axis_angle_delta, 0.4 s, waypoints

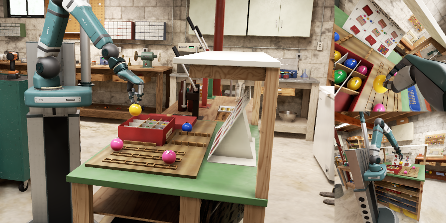R 363 389 1052, 3 3 -100, 63 77 4, 1, tips 15 34 124, 16 57 125, 7 44 68. Base. Camera 1797 217 1308, -96 21 -20, 21 98 3

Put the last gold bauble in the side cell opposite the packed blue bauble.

position: -9.6 0.5 -0.1; rotation: -0.03 0.06 1.00 9.5; gripper: 0.0; thumb: 0.1 0.5 -0.1; index: 0.1 -0.5 -0.2; middle: 0.0 0.0 0.0
base: 0.0 0.0 0.0
